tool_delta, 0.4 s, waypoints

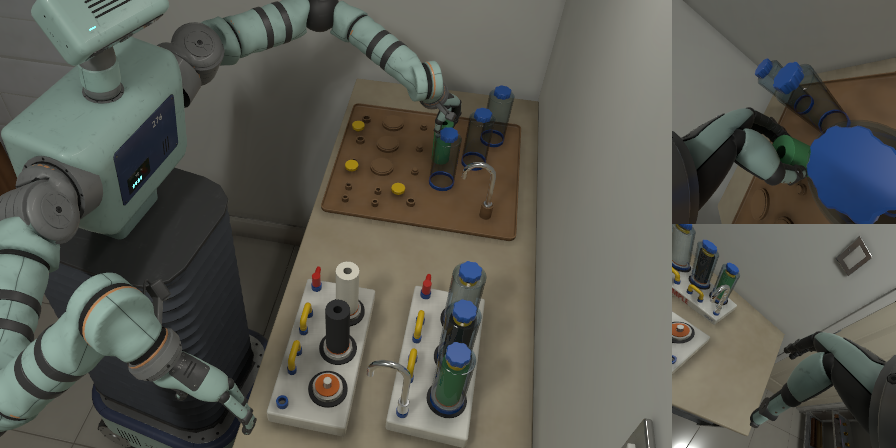R -158 779 386, 0 100 0, 93 0 -38, 81, tips 13 -10 103, 18 89 104, 3 90 105. L 254 983 1194, -1 100 0, -67 0 -74, 36, tips 13 -12 104, 18 -60 105, 4 -61 105. Base. Camera 1906, 0 74 67, 100 0 0

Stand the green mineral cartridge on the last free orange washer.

R500500500500500500500 L500500426500500500485t500488498i500508498m500504499 B500500500
